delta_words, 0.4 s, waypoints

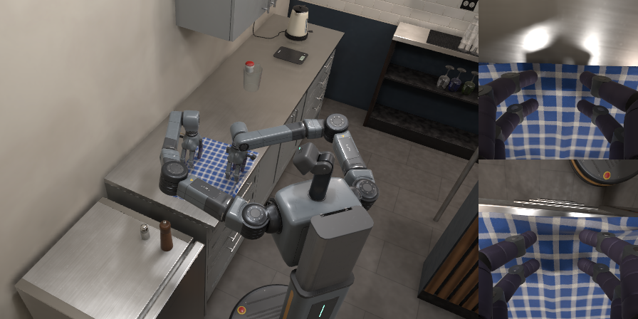R 84 1502 1477, 0 100 0, -33 0 -94, 56, tips 22 -37 176, 22 37 176, -22 37 176, -22 -38 176. L -141 1502 1557, 0 100 0, 33 0 94, 55, tips 22 37 175, 22 -37 176, -22 -38 176, -22 38 176. Camera 2449, 5 69 72, 100 -7 0

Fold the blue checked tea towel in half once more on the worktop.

R left 8 down 13 away 7 tipaway 1t500500500i500500500m500500500r500500500 L left 1 down 12 away 1 tipaway 0 open 1t500500500i500499500m500500500r500500500
